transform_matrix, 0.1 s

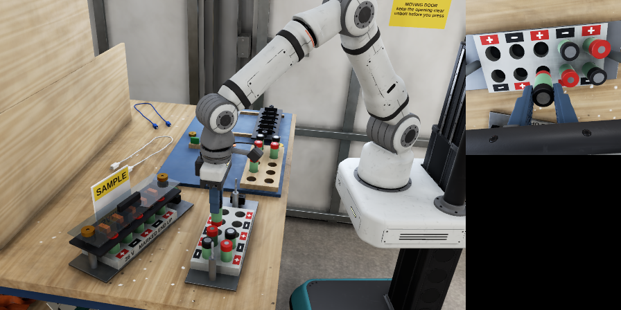R 552 260 112, 0 0 -100, 22 98 0, 25. Camera 550 1066 667, -4 -88 -47, -100 3 2
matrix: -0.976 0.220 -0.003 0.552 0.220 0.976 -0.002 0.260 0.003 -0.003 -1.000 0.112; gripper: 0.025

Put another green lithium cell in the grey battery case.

matrix: -0.975 0.220 -0.001 0.551 0.220 0.975 -0.001 0.260 0.001 -0.001 -1.000 0.098; gripper: 0.000
